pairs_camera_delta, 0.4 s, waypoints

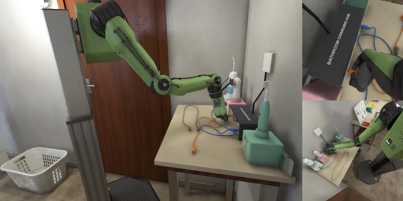R 412 87 821, 58 53 62, -22 83 -51, 0, tips 14 35 106, 18 56 109, 6 45 63, -10 43 56. Base. Camera 373, -9 -96 -27

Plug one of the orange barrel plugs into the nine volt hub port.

position x=+14 y=-4 z=-3 rotation rx=+0.0 ry=+0.5 rz=+0.1 grip=-1 thumb thumb_x=+6 thumb_y=+23 thumb_z=-15 index index_x=+6 index_y=-23 index_z=-18 middle middle_x=+0 middle_y=+0 middle_z=+1 ring ring_x=+0 ring_y=+0 ring_z=+0 | base forward=+0 left=+0 turn_left=+0.0
